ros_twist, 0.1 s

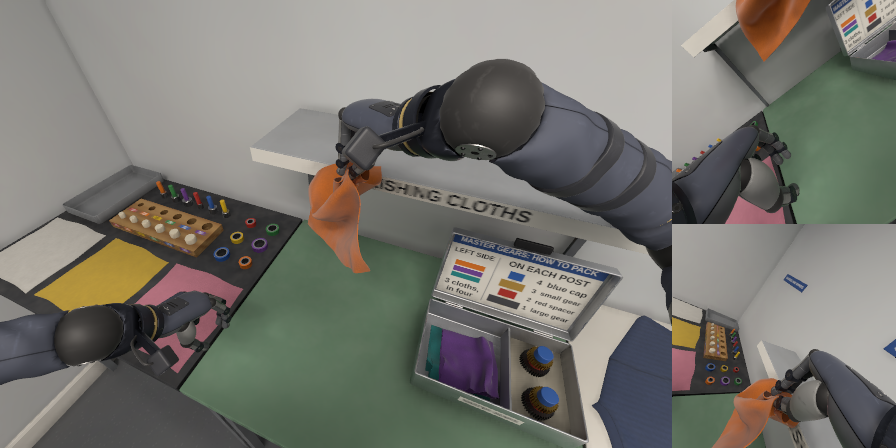R 504 -19 490, 34 20 -92, 79 48 39, 0, tips 14 38 125, 25 48 125, 6 50 127, -11 43 56, -22 42 51. L 408 240 175, 4 -10 -99, -90 43 -8, 35, tips 15 -22 125, 24 -72 125, 6 -72 125, -10 -40 66, -21 -39 59. Head 0 43. Camera 133 0 721, 73 0 -68, 0 -100 0

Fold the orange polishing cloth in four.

right_twist: {linear: {x: -0.082, y: -0.011, z: -0.031}, angular: {x: -0.08, y: 0.22, z: 0.34}}
right_gripper: {position: 0.000}
right_thumb: {thumb_x: 0.000, thumb_y: 0.000, thumb_z: 0.000}
right_index: {index_x: 0.000, index_y: 0.000, index_z: 0.000}
right_middle: {middle_x: 0.000, middle_y: 0.000, middle_z: 0.000}
right_ring: {ring_x: 0.000, ring_y: 0.000, ring_z: 0.000}
right_little: {little_x: 0.000, little_y: 0.000, little_z: 0.000}
left_twist: {linear: {x: -0.042, y: -0.021, z: 0.017}, angular: {x: -0.37, y: 0.25, z: -0.03}}
left_gripper: {position: 0.035}
left_thumb: {thumb_x: 0.000, thumb_y: 0.000, thumb_z: 0.000}
left_index: {index_x: 0.000, index_y: 0.000, index_z: 0.000}
left_middle: {middle_x: 0.000, middle_y: 0.000, middle_z: 0.000}
left_ring: {ring_x: 0.000, ring_y: 0.000, ring_z: 0.000}
left_little: {little_x: 0.000, little_y: 0.000, little_z: 0.000}
head: {pan: 0.00, tilt: 0.00}
